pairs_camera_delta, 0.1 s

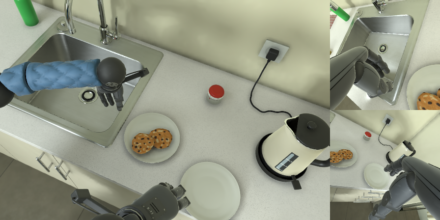R -26 214 572, -7 52 85, 76 -52 38, 96, tips 17 -13 122, 29 106 124, 6 107 125, -18 107 121. L -157 -21 871, 7 72 69, 50 57 -65, 21, tips 17 -28 123, 25 -66 125, 6 -65 125, -14 -66 121. Camera 1794, 7 -52 -85

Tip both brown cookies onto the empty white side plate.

R: position x=+0 y=+0 z=+0 | L: position x=+26 y=+9 z=+26 rotation rx=+2.0 ry=-5.1 rz=-7.3 grip=-1 thumb thumb_x=+0 thumb_y=+0 thumb_z=+0 index index_x=+0 index_y=+0 index_z=+0 middle middle_x=+0 middle_y=+0 middle_z=+0 ring ring_x=+0 ring_y=+0 ring_z=+0
